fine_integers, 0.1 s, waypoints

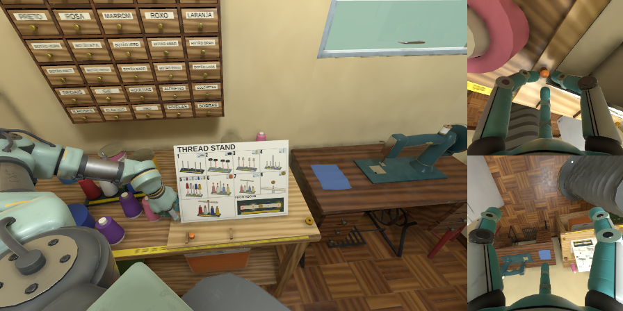R 336 -337 1405, 0 0 -100, 0 100 0, 142, tips 0 -82 147, 71 41 147, -71 41 147. L 310 474 894, 17 -5 -98, 95 26 15, 24, tips 0 20 146, 17 -10 146, -18 -10 146. Base. Camera 94 49 1536, 63 43 -65, 57 -82 0
33626,-33704,140491,-5,-31385,15,14210,0,-8185,14667,7072,4081,14673,-7073,4082,14673,31017,47443,89445,18173,23548,1032,2436,0,2023,14629,1726,-995,14618,-1773,-1004,14600,0,0,0

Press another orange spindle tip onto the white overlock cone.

33644,-33620,140498,-6,-31388,7,14210,0,-8180,14669,7068,4079,14675,-7068,4079,14675,31148,47513,88230,18176,23540,1036,2456,0,2005,14624,1814,-1015,14615,-1729,-958,14588,38,9,0
